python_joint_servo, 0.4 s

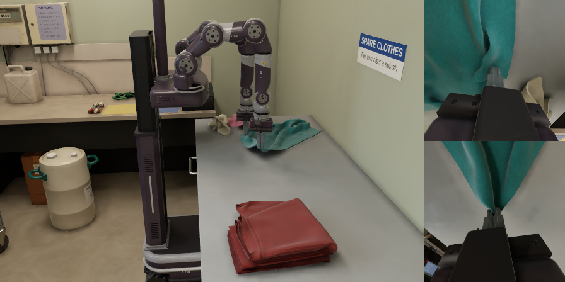R joints 10 44 28 107 0 1 -90, 366 -245 873, -1 0 -100, 98 -18 -1, 4. L joints -27 53 30 98 17 -1 -90, 345 44 821, 0 1 -100, -98 19 0, 0. Torso joints 813. Base. Camera 59 -1765 1534, 6 92 -38, 100 -7 -2
right.servo_j([0.181, 0.761, 0.493, 1.870, 0.003, 0.024, -1.577])
right.gripper.move(0.004)
left.servo_j([-0.473, 0.925, 0.524, 1.707, 0.289, -0.011, -1.577])
left.gripper.move(0.000)
torso.move(0.813)
base.move(0.000, 0.000, 0.000)

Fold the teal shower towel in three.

right.servo_j([0.180, 0.763, 0.491, 1.867, 0.002, 0.027, -1.573])
right.gripper.move(0.000)
left.servo_j([-0.472, 0.908, 0.608, 1.633, 0.276, -0.002, -1.565])
left.gripper.move(0.004)
